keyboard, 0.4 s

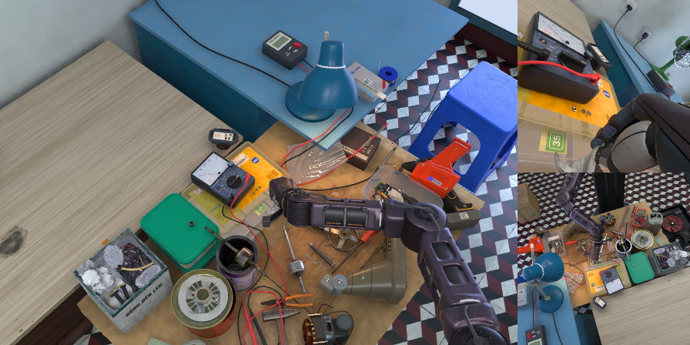R 85 1143 667, -5 98 17, -28 -18 94, 0, tips 11 38 103, 17 45 106, 3 45 104, -10 40 102, -24 42 92. Camera 1244, 3 84 55, 100 -4 0

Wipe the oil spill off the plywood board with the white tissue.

> d38 f6 w7
